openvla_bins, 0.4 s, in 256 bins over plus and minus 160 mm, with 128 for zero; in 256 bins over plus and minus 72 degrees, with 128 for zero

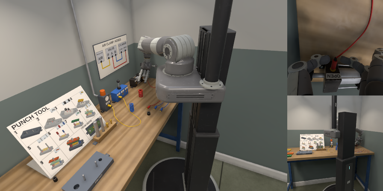R 21 -160 1604, -6 92 39, -31 35 -88, 28, tips 0 -27 158, 30 120 161, 0 25 160, -30 124 157. Base. Camera 693, -6 -87 -50

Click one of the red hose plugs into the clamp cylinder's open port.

128 129 124 128 128 128 44 128 128 128 128 128 128 128 127 128 128 128 128 128 128 128
